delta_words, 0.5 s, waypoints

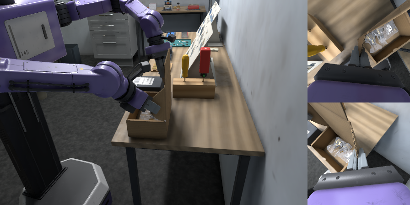R -17 384 619, 56 71 43, 62 -1 -79, 6. L 25 381 878, 20 94 -28, -83 1 -56, 6. Base. Camera 530, -2 51 86, 100 5 0

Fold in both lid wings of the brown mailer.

R left 13 down 3 away 19 tipaway 1 cw 24 tipright 3 close 2 L left 16 down 2 near 13 tipnear 1 ccw 24 tipright 3 close 2 B500500500
